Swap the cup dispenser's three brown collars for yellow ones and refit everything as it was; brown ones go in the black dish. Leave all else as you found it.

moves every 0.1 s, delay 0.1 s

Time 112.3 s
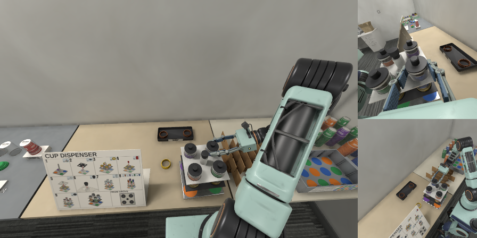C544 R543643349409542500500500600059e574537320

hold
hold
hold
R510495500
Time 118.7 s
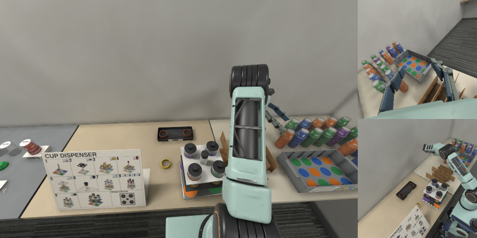C544 R628620369570543443437500423082e548547337

hold
hold
hold
B500501500
B500504500
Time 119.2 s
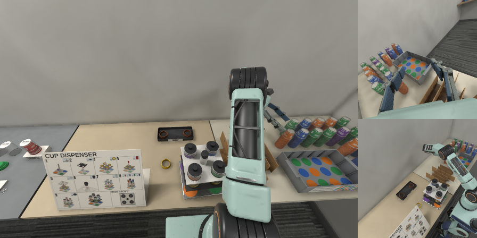C544 R628620369569542442435500424082e548549338

B500507500
B500509500
B500512500
B500514500
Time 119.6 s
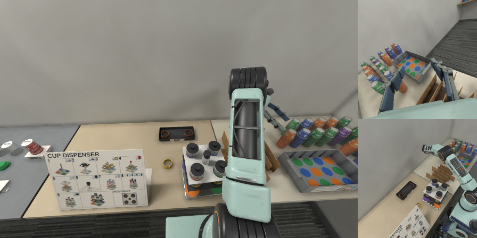C544 R628620369569542442435500424082e549549338

B500516500
B500519500
B499522500
B499524500
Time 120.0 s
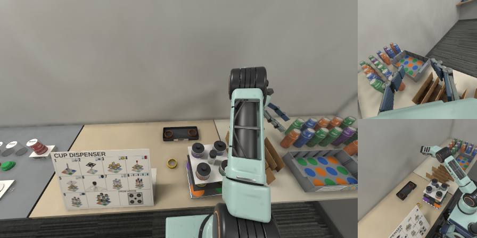C544 R628620369569542442435500424082e549549338

B500526500
B500528500
B500530501
B499531501
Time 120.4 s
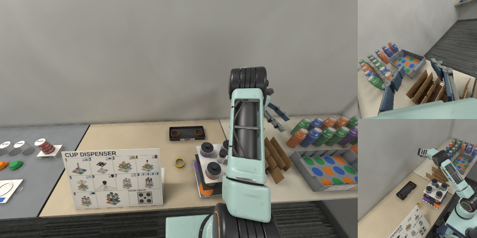C544 R628620369569542442435500424082e550549338

B499533500
B500534500
B500535500
B500537500
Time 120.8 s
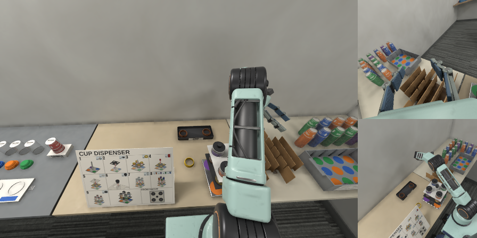C544 R628620369569542442435501424082e550549339

B499538500
B499539500
B499540500
B500540501
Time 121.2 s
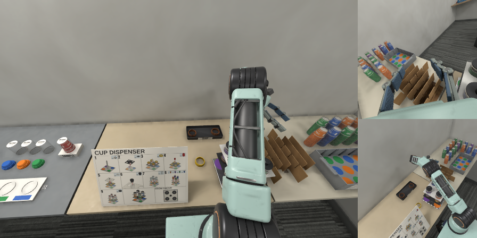C544 R628620369569542442435500424082e550549339

B500540501
B500539500
B499540500
B499540500
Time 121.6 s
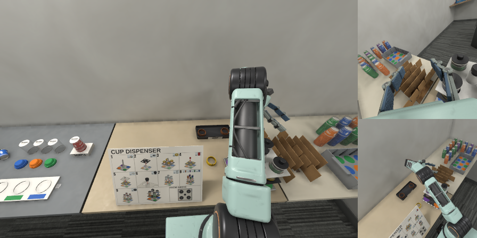C544 R628620369569542442435500424082e550549339

B500540500
B500539500
B500538500
B499536501
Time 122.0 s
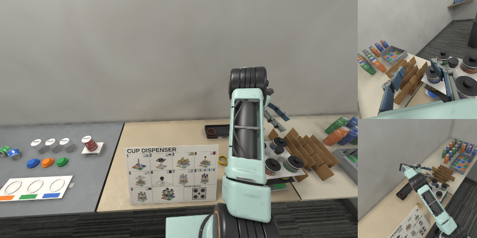C544 R628620369569542442435500424082e550549338

B499535501
B499535500
B500534500
B500532500
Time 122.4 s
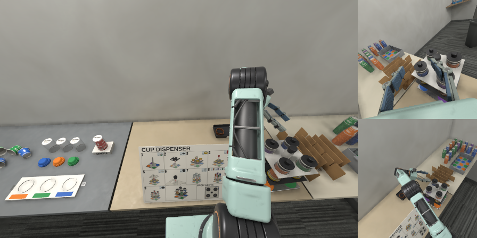C544 R628620369569542442435501424082e550549339

B500530500
B500528500
B500526500
B499523500
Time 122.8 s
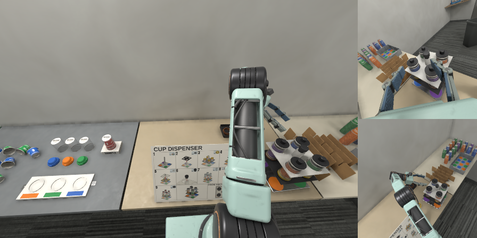C544 R628620369569542442435501424082e550549339

B499521500
B500519500
B500517500
B500515500
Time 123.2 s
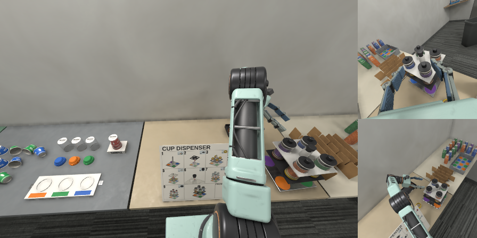C544 R628620369569542442435500424082e549549338

B500512500
B500509500
B500506501
B500504500
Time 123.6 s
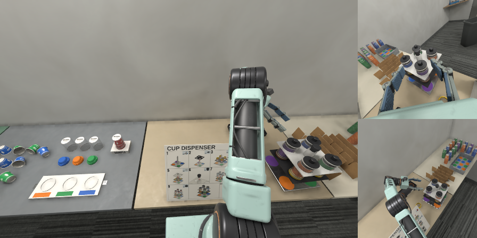C544 R628620369569542442435500424082e549549338

hold
hold
R501502500
R501510499
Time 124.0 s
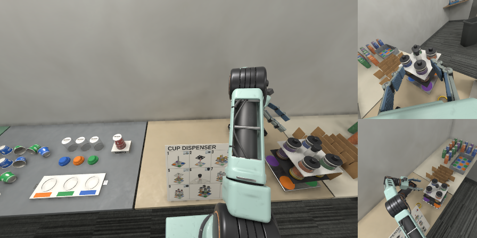C544 R628620369569542442435500424082e548549338

R502519498
R504530495
R506536493
R509532490
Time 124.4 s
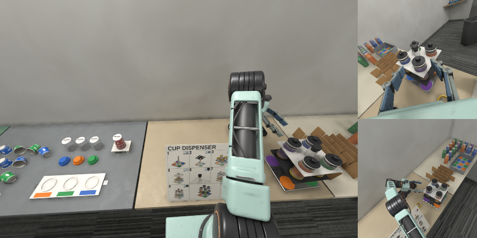C544 R629630367569542441435500424082e549553340

R512524489
R515515486
R517510485
R519507485
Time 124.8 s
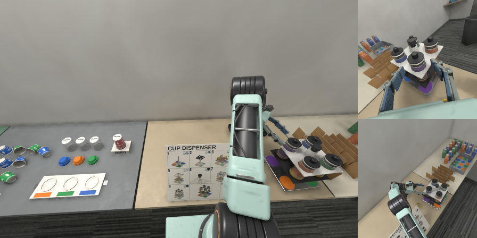C544 R635639362569542441435500424082e552557341

R519507484500501500500
R516507486
R512505490
R506502495
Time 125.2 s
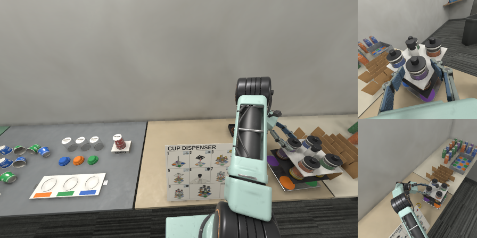C544 R642642355569542441434500424082e556557340

hold
R500500500
hold
R500500500
R500502501
R500504501500499500471
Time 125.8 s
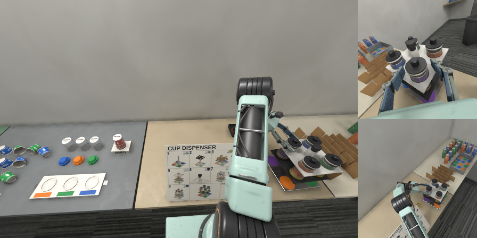C544 R643643355569542441435500424082e557557340

R500503501
hold
hold
hold
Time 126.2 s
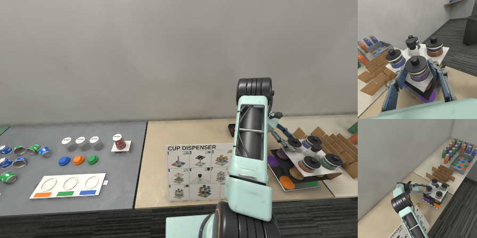C544 R643644355569542441435500424059e557558340

hold
hold
hold
R500490500
R500479500500501501500
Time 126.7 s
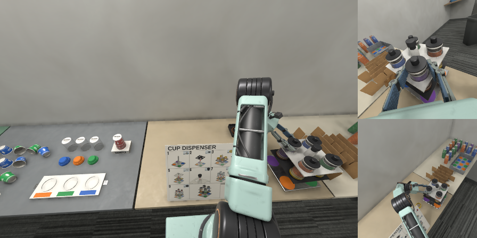C544 R643643355569542441435500424058e557558340

R500468500
R500465499
R500463499
R500464500
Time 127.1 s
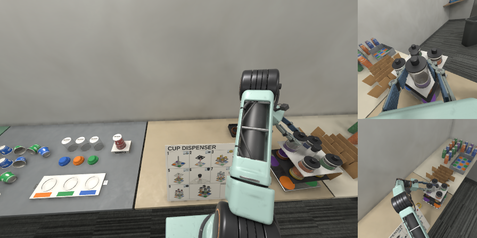C544 R643630355568543441435500424058e556550337

R499466500499501500500
R495468498500503500500
R481476494501508500500
R467487489501513500500
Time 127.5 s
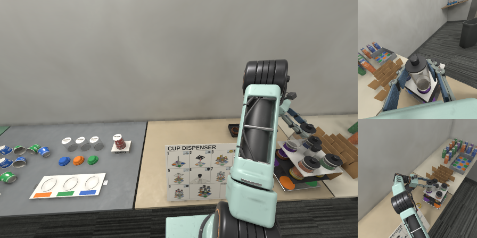C544 R641615354566543439432500426058e555542333

R460505484500515500500
R460521480499516501500
R466535478499515501500
R473543479499512500500
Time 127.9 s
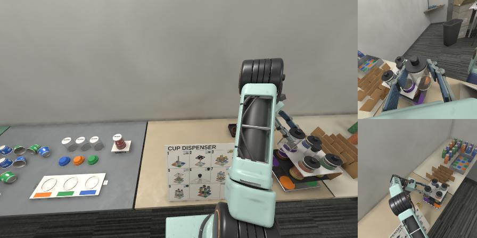C544 R625619347552544427418500442058e552541333

R479549479499510500500
R484551482500507500500
R489552484500504500500
R492554486500502500500
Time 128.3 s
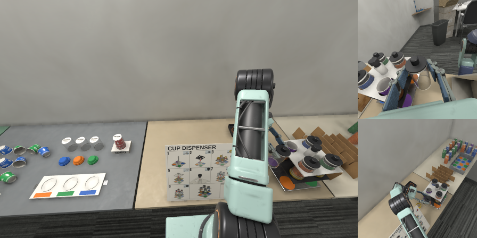C544 R617640339542543420412500453058e553550338

R494550491500499500500
R496546494501497500500
R498538496
R499529498500498501500
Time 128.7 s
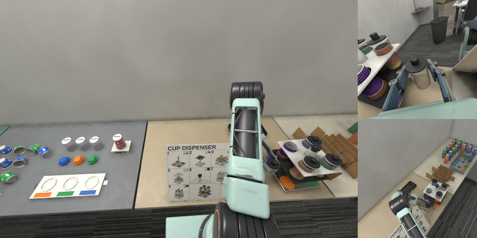C544 R614661334543542420412500452058e554563343

R500521500
R500516500
R500510500501500500500
hold
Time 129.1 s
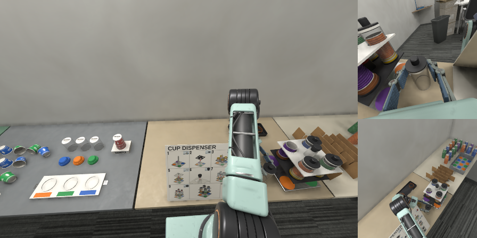C544 R614669334544541420413500451058e555570345

R500505501
hold
R501501500500500500500
hold
hold
hold
R500500500
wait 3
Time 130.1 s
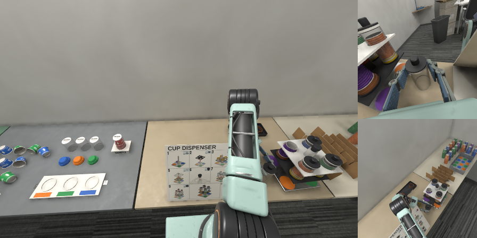C544 R614669334544541420413500451058e554570345

R500500500500500500518
hold
hold
hold
hold
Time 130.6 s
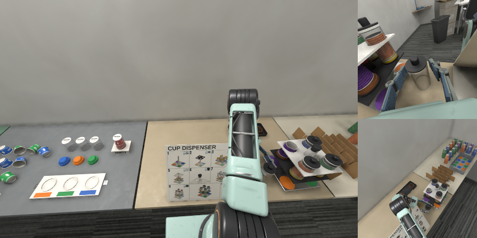C544 R614669334544541420413500451076e554570345

hold
R496498508501500501500
R490495518
R485488527501498500500
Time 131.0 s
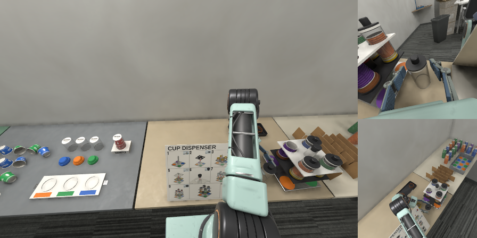C544 R613668336544542421413500451076e554570345

R483481532500496500500
R489470533500493500500
R498463532500490500500
R509458529500489500500
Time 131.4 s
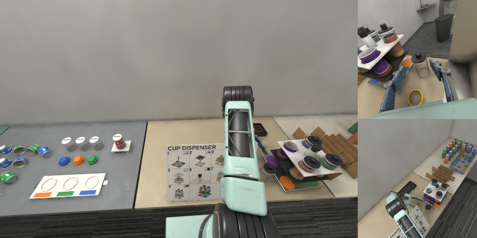C544 R608658350550543425417500445076e549568345

R519458525500489499500
R530462520500489499500
R538468517500490500500
R544478511499491500500
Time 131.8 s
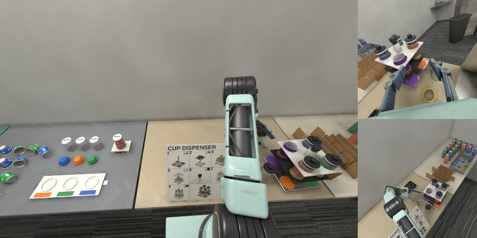C544 R617641360562543434427500432076e547558343

R546488505499492499500
R538499497500494499500
R530508491500496499500
R522514487
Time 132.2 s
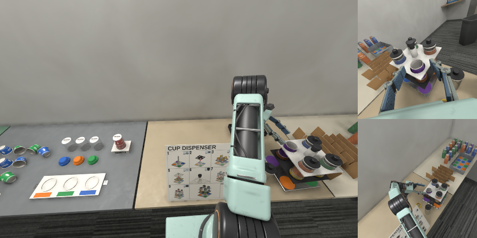C544 R635638361568542440434500425076e553556341

R518515487500499500500
R514512488
R510509490
R505505495
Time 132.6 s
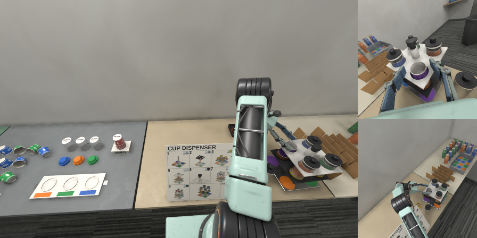C544 R642643356569542441435500424076e557558340

R502502499
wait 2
R500501500
R500501500500500500471
R500501500
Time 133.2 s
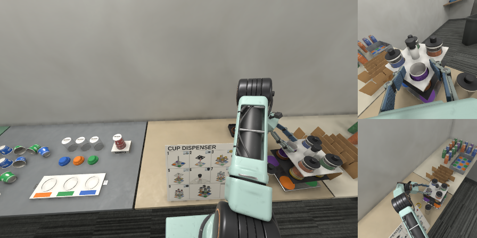C544 R643644355569542441435500424076e557558340

hold
hold
hold
hold
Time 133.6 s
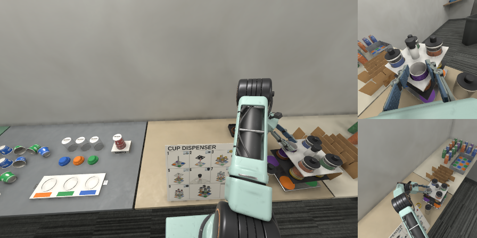C544 R643644355569542441435500424052e557558340

hold
hold
R500490500
R500479500
R500470500
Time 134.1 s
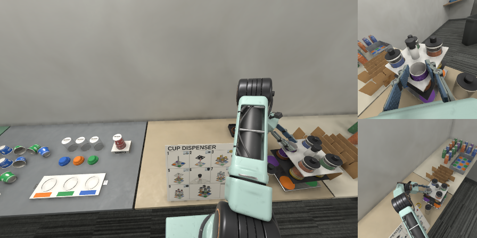C544 R643643355569542441435500424051e557557340

R500466500
R500464500
R500463499
R500464499
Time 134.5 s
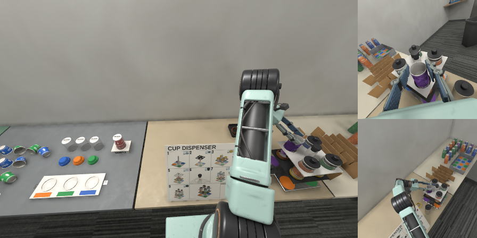C544 R643629355569543441435500424051e556549336

R500467502
R502471513500497500500
R504478525501493501500
R508490539501491501500
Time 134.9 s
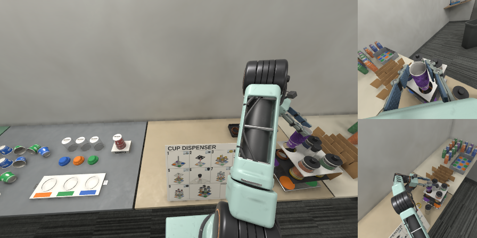C544 R644615357569543442436500423051e555542332

R512501548501489501500
R515517547500489500500
R516529541500489499500
R515541534500489499500
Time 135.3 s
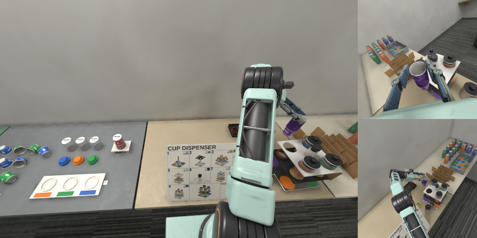C544 R648614375576545453447499415051e557550336

R514548525500491499500
R511553518500492499500
R509554513500493499500
R506552507500495499500
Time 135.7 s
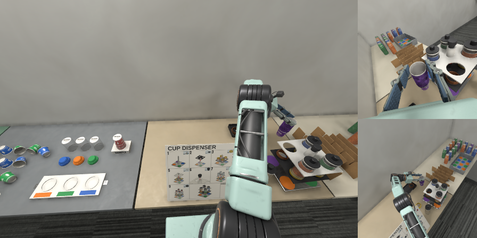C544 R654634387582544463459499409051e560566342

R504547503500496499500
R502538501500497499500
R500529501e496520503
R500522500e498517502
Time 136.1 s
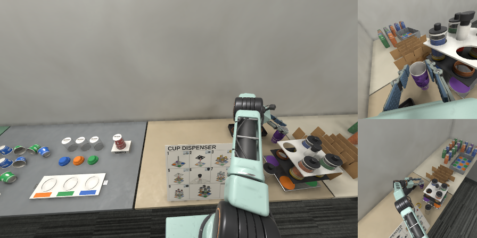C544 R655654389585542467464499407051e561579345

R500517500
R500510500
hold
hold
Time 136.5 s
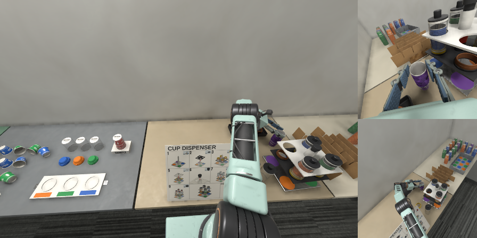C544 R656661389585542467464500407051e561586345

hold
R500501500
hold
hold
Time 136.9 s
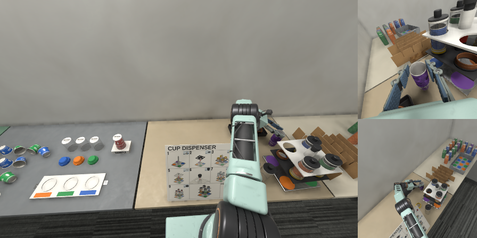C544 R655661389585542468464500407051e561586345

R500502500500499500517
hold
hold
hold
